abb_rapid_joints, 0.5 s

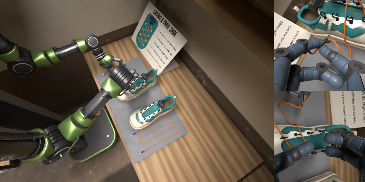R joints -17 -3 110 18 -104 8, 502 -31 172, 59 39 -71, 77 -2 64, 14, tips 0 -16 129, 12 15 130, -12 15 131. L joints 1 -10 100 43 -84 -14, 503 74 128, 71 -57 -42, -67 -36 -65, 0, tips 0 8 145, 12 -7 145, -12 21 97. Torso joints 743. Base. Camera 356 -367 800, 19 36 -91, 88 -47 0
T_ROB_R: MoveAbsJ [-16.6,-2.8,110.2,18.4,-103.7,7.5], vmax, fine, tool0;
T_ROB_R: g_MoveTo 14.1;
T_ROB_R: Set_thumb [0.0,-15.9,129.1];
T_ROB_R: Set_index [11.5,15.3,130.3];
T_ROB_R: Set_middle [-11.5,15.2,130.6];
T_ROB_L: MoveAbsJ [1.1,-10.5,99.7,42.5,-83.6,-14.0], vmax, fine, tool0;
T_ROB_L: g_MoveTo 0.0;
T_ROB_L: Set_thumb [0.0,7.7,144.6];
T_ROB_L: Set_index [11.5,-6.9,144.8];
T_ROB_L: Set_middle [-11.5,21.4,97.4];
Set_torso [743.1];
Set_base [0.0,0.0,0.0];

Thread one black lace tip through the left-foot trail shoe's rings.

T_ROB_R: MoveAbsJ [-14.5,-1.0,105.3,20.2,-102.4,13.6], vmax, fine, tool0;
T_ROB_R: g_MoveTo 14.4;
T_ROB_R: Set_thumb [0.0,-16.1,129.2];
T_ROB_R: Set_index [11.5,15.1,130.5];
T_ROB_R: Set_middle [-11.5,15.5,130.9];
T_ROB_L: MoveAbsJ [0.0,-5.8,93.9,51.5,-89.0,5.6], vmax, fine, tool0;
T_ROB_L: Set_thumb [0.0,4.6,143.0];
T_ROB_L: Set_index [11.5,-2.2,142.3];
T_ROB_L: Set_middle [-11.5,21.3,97.3];
Set_base [-0.1,0.0,0.0];
